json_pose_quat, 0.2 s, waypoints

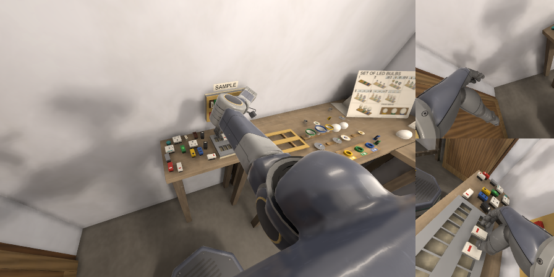R 518 -448 54, 0 0 -100, 25 97 0, 40, tips 14 19 125, 24 74 126, 6 75 126, -10 41 61, -22 40 56. L 390 321 315, 0 0 -100, -100 0 0, 96, tips 15 12 123, 21 -106 124, 4 -106 125, -13 -107 122, -28 -104 102. Base. Head -35 45. Camera 101 -47 586, 58 -40 -70, -57 -82 0
{"right": {"position": [0.518, -0.448, 0.054], "rotation": [0.000, -0.124, -0.992, 0.000], "gripper": 0.040, "thumb": [0.014, 0.019, 0.125], "index": [0.024, 0.074, 0.126], "middle": [0.006, 0.075, 0.126], "ring": [-0.010, 0.041, 0.061], "little": [-0.022, 0.040, 0.056]}, "left": {"position": [0.390, 0.321, 0.315], "rotation": [0.002, 0.707, -0.707, -0.001], "gripper": 0.096, "thumb": [0.015, 0.012, 0.123], "index": [0.021, -0.106, 0.124], "middle": [0.004, -0.106, 0.125], "ring": [-0.013, -0.107, 0.122], "little": [-0.028, -0.104, 0.102]}, "base": [0.000, 0.000, 0.000], "head": [-0.604, 0.778]}

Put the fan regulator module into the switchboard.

{"right": {"position": [0.524, -0.430, 0.073], "rotation": [-0.004, -0.124, -0.992, 0.000], "gripper": 0.051, "thumb": [0.015, 0.014, 0.125], "index": [0.023, 0.080, 0.126], "middle": [0.006, 0.080, 0.126], "ring": [-0.010, 0.041, 0.064], "little": [-0.022, 0.040, 0.058]}, "left": {"position": [0.390, 0.321, 0.314]}}
